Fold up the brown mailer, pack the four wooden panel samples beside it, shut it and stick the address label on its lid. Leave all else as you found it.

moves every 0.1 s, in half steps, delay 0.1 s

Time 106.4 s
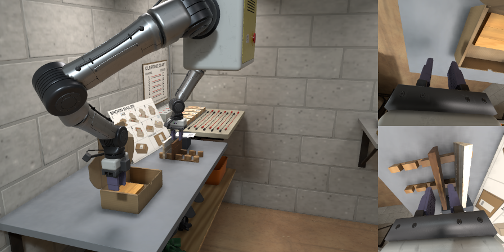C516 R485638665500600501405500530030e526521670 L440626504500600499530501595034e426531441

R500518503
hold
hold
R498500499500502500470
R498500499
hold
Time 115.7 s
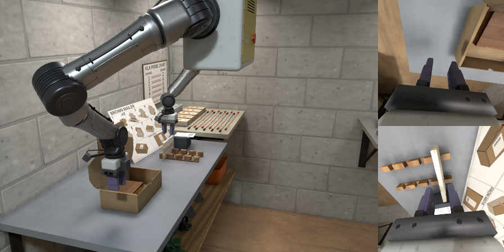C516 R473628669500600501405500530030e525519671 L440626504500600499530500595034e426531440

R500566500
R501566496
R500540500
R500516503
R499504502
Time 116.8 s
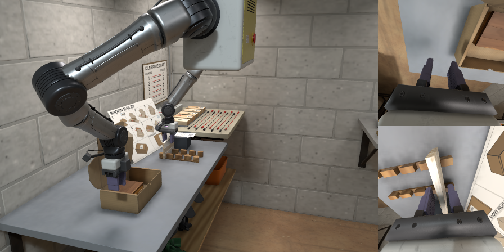C516 R473640669500600501405500530026e520528667 L440626504500600499530500595034e426531440

hold
hold
hold
R500492500
R500458497
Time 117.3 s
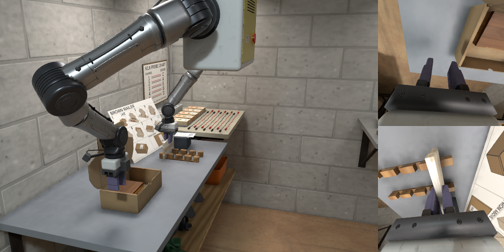C516 R473640669500600501405500530010e521527667 L440626504500600499530500595034e426531440

R496418492
R491402474
R485410451
R481432426500500503500e506466512
R478452412503498507500
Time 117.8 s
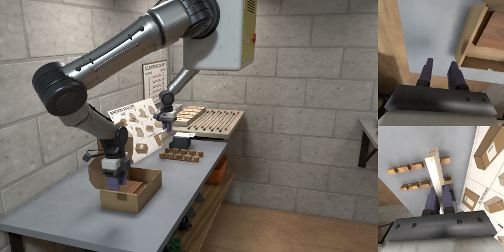C516 R470620662499600501405499530010e527515673 L440626504500600500530500595034e426531440

R478476402504498512500
R480494396504500515500
R481502394503500517500
R481504394505498518500
R480504396505498518500
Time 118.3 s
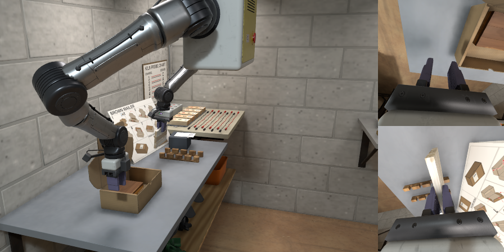C516 R466616638489599505405488529010e524519671 L440626504500600499530501595034e426530441

R481504394505498518500e465546473
R480502396505500518500e463548469
R480502396505500518500e463554462
R482504397505498518500e463558455
R480504396505498518500e461558448
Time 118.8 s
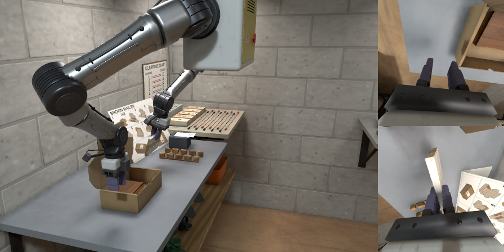C516 R460617611473596509408472527010e515531663 L440626504500600499530501596034e426531441

R478504395505498518500e459560440
R475506395505500518500e458560434
R470512399506500516500
R465516403504500515500
R461518402502498514500
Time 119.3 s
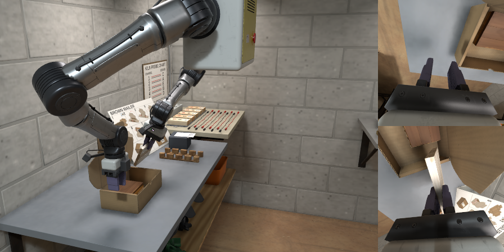C516 R453619582457589514414455525010e502550643 L440626504500600499530501595034e426531441

R460518404502498514500
R458518403504500515500e456538409
R460518411505500513500
R474510443501500508500
R492504480500500503500
